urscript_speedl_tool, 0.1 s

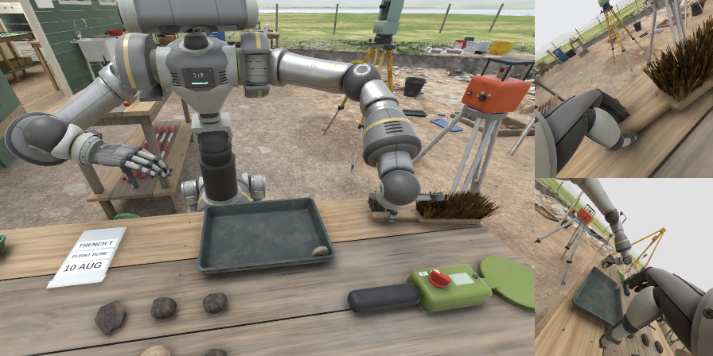R -266 315 439, 47 88 -2, 88 -47 -3, 81, tips 13 -10 103, 18 89 104, 3 90 105, -11 90 102, -24 88 86. L 337 472 480, 25 97 -2, -9 0 -100, 20, tips 13 -22 104, 19 -55 105, 3 -54 105, -11 -53 102, -23 -52 91. Camera 1348, 0 58 81, 100 0 0

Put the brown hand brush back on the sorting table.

speedl(in_tool([0.000, 0.000, 0.000, 0.00, 0.00, 0.00]), a=5) # right
rq_move(0) # right
set_thumb([0.000, 0.000, 0.000]) # right
set_index([0.000, 0.000, 0.000]) # right
set_middle([0.000, 0.000, 0.000]) # right
set_ring([0.000, 0.000, 0.000]) # right
set_little([0.000, 0.000, 0.000]) # right
speedl(in_tool([-0.082, 0.008, -0.020, 0.02, -0.03, -0.32]), a=5) # left
rq_move(238) # left
set_thumb([0.000, 0.000, 0.000]) # left
set_index([0.000, 0.000, 0.000]) # left
set_middle([0.000, 0.000, 0.000]) # left
set_ring([0.000, 0.000, 0.000]) # left
set_little([0.000, 0.000, 0.000]) # left
